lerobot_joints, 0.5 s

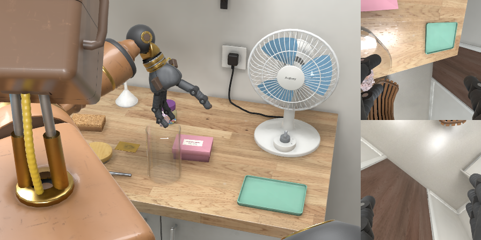R joints -7 143 119 -43 61 110, 434 -370 390, 0 0 -100, 0 100 0, 126, tips 0 -75 145, 23 74 147, 0 74 147, -23 74 147. L joints 30 58 72 -100 94 -60, 579 561 236, 34 -41 -85, 55 -65 53, 126, tips 0 71 145, 23 -62 147, 0 -92 138, -23 -62 145. Torso joints 890. Camera -93 -657 1100, 40 74 -54, 88 -48 -1
{"right_j1.pos": -7.2, "right_j2.pos": 142.8, "right_j3.pos": 118.9, "right_j4.pos": -43.5, "right_j5.pos": 60.5, "right_j6.pos": 109.5, "right_grip.pos": 100, "right_thumb_x.pos": 0.0, "right_thumb_y.pos": -75.3, "right_thumb_z.pos": 145.1, "right_index_x.pos": 23.0, "right_index_y.pos": 73.6, "right_index_z.pos": 146.7, "right_middle_x.pos": 0.0, "right_middle_y.pos": 73.6, "right_middle_z.pos": 146.7, "right_ring_x.pos": -23.0, "right_ring_y.pos": 73.6, "right_ring_z.pos": 146.7, "left_j1.pos": 29.5, "left_j2.pos": 57.9, "left_j3.pos": 71.9, "left_j4.pos": -99.7, "left_j5.pos": 94.3, "left_j6.pos": -59.8, "left_grip.pos": 100, "left_thumb_x.pos": 0.0, "left_thumb_y.pos": 71.0, "left_thumb_z.pos": 144.7, "left_index_x.pos": 23.0, "left_index_y.pos": -61.9, "left_index_z.pos": 146.9, "left_middle_x.pos": 0.0, "left_middle_y.pos": -92.0, "left_middle_z.pos": 137.7, "left_ring_x.pos": -23.0, "left_ring_y.pos": -62.2, "left_ring_z.pos": 145.3, "t1.pos": 889.6}

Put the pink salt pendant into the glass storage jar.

{"right_j1.pos": -7.1, "right_j2.pos": 142.7, "right_j3.pos": 118.9, "right_j4.pos": -43.6, "right_j5.pos": 60.6, "right_j6.pos": 109.6, "right_grip.pos": 100, "right_thumb_x.pos": 0.0, "right_thumb_y.pos": -75.3, "right_thumb_z.pos": 145.1, "right_index_x.pos": 23.0, "right_index_y.pos": 73.6, "right_index_z.pos": 146.8, "right_middle_x.pos": 0.0, "right_middle_y.pos": 73.6, "right_middle_z.pos": 146.8, "right_ring_x.pos": -23.0, "right_ring_y.pos": 73.6, "right_ring_z.pos": 146.8, "left_j1.pos": 28.6, "left_j2.pos": 57.7, "left_j3.pos": 71.4, "left_j4.pos": -99.6, "left_j5.pos": 93.4, "left_j6.pos": -60.7, "left_grip.pos": 100, "left_thumb_x.pos": 0.0, "left_thumb_y.pos": 71.2, "left_thumb_z.pos": 144.6, "left_index_x.pos": 23.0, "left_index_y.pos": -68.5, "left_index_z.pos": 145.2, "left_middle_x.pos": 0.0, "left_middle_y.pos": -82.1, "left_middle_z.pos": 144.0, "left_ring_x.pos": -23.0, "left_ring_y.pos": -69.0, "left_ring_z.pos": 143.6, "t1.pos": 889.5}
